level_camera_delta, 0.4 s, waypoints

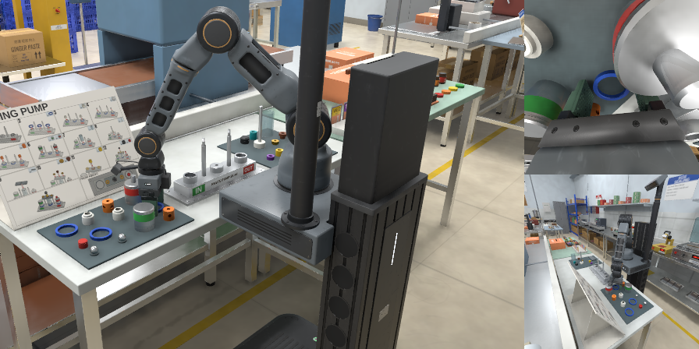R -270 717 1309, 0 100 0, 3 0 100, 66. Base. Camera 730, 2 43 90, 100 -4 0

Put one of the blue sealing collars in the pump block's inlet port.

R501500500500500499482 B500500500
